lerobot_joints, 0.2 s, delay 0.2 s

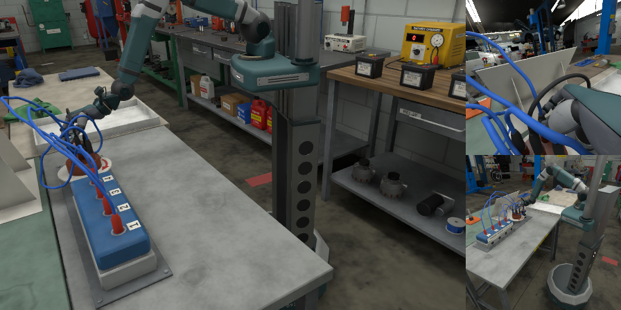R joints -13 57 96 -32 64, 730 198 986, 41 65 -64, 85 -53 0, 0, tips 13 40 124, 17 62 125, 7 44 63. Torso joints 767. Base. Camera 415 1296 1414, -17 -88 -45, -98 21 -5
{"j1.pos": -13.5, "j2.pos": 56.8, "j3.pos": 95.9, "j4.pos": -31.6, "j5.pos": 63.6, "grip.pos": 0, "thumb_x.pos": 13.2, "thumb_y.pos": 39.6, "thumb_z.pos": 123.7, "index_x.pos": 16.6, "index_y.pos": 62.5, "index_z.pos": 124.6, "middle_x.pos": 6.7, "middle_y.pos": 44.4, "middle_z.pos": 63.3, "t1.pos": 767.4, "forward.pos": 0.0, "left.pos": 0.0, "turn_left.pos": 0.0}

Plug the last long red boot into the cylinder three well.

{"j1.pos": -13.0, "j2.pos": 59.5, "j3.pos": 94.3, "j4.pos": -32.5, "j5.pos": 63.3, "grip.pos": 0, "thumb_x.pos": 20.2, "thumb_y.pos": 77.1, "thumb_z.pos": 102.7, "index_x.pos": 22.6, "index_y.pos": 27.4, "index_z.pos": 106.7, "middle_x.pos": 6.7, "middle_y.pos": 44.9, "middle_z.pos": 62.8, "t1.pos": 766.5, "forward.pos": 0.0, "left.pos": 0.0, "turn_left.pos": 0.0}
